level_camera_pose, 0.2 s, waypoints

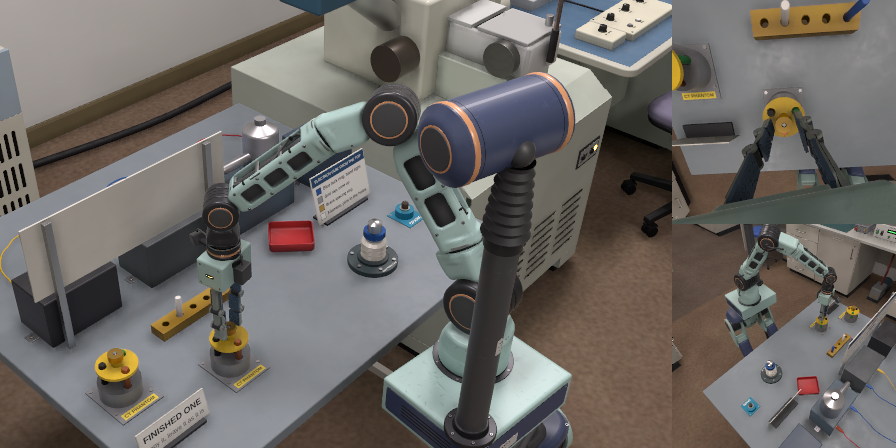R -179 1200 1288, 0 100 0, 49 0 87, 37. Base. Camera 1317, 2 59 80, 100 -3 0
R455800572500600500549500587037 B500500500

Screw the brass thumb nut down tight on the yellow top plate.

R455800572500600500510500599038
